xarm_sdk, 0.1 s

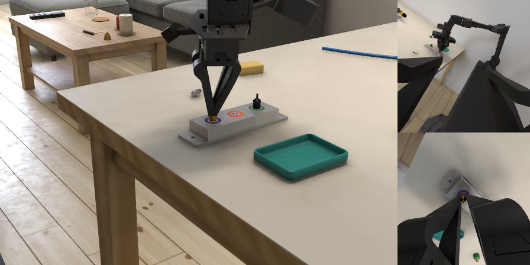R 463 -155 40, 0 0 -100, 47 88 0, 9. L 241 154 225, 33 -94 -12, -89 -35 29, 66. Camera 132 -674 275, 47 79 -40, 86 -51 0
right.set_servo_cartesian([463.4, -155.1, 39.9, 179.9, -0.1, 152.2])
right.set_gripper_position(111)
left.set_servo_cartesian([241.0, 153.8, 225.5, 113.3, -71.8, -2.7])
left.set_gripper_position(850)

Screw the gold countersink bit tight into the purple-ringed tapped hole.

right.set_servo_cartesian([462.8, -155.7, 39.9, 180.2, -0.1, 129.1])
right.set_gripper_position(0)
left.set_servo_cartesian([241.0, 153.9, 225.4, 113.1, -71.9, -2.4])
